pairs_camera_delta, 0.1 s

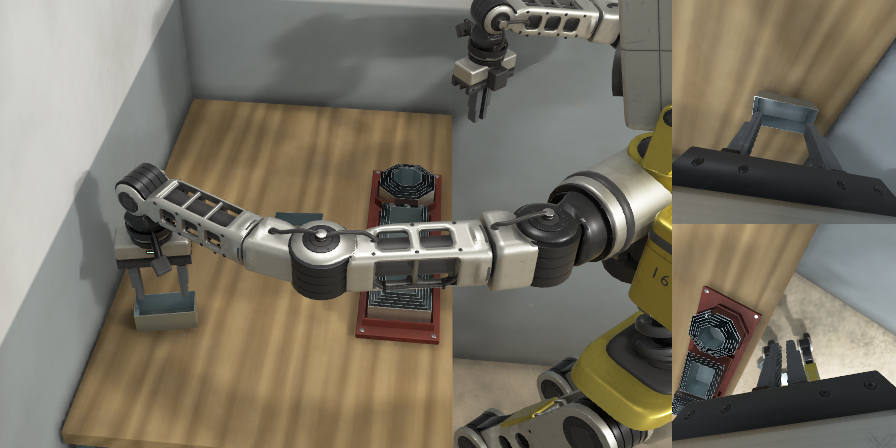R 265 -207 1569, -1 74 68, 81 -39 44, 9. L -278 104 1341, -1 73 68, -99 7 -9, 58. Base. Camera 1065, 1 -73 -68

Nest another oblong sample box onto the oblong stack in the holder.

R: position x=+0 y=+0 z=+0 grip=+1 | L: position x=+0 y=+3 z=+2 | base forward=+0 left=+0 turn_left=+0.0
